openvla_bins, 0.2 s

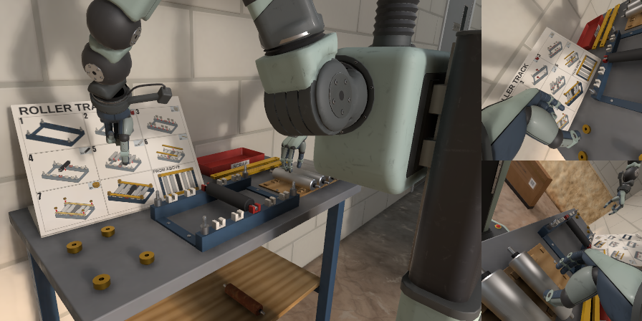R 163 18 1010, -2 96 28, -71 19 -68, 40, tips 13 13 104, 20 65 106, 6 65 105, -9 34 55. L -226 -11 640, -1 95 30, 34 28 -90, 29, tips 13 -11 104, 12 -67 105, 5 -37 62, -8 -34 55. Base. Camera 375, 2 -96 -29

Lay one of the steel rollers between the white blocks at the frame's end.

128 131 129 128 128 128 127 128 128 128 128 128 128 128 128 128 128 128 128 128 128 128 128 128 128 90 128 128 128 128 128 128 128 128 128 128 128 128 128 128 128
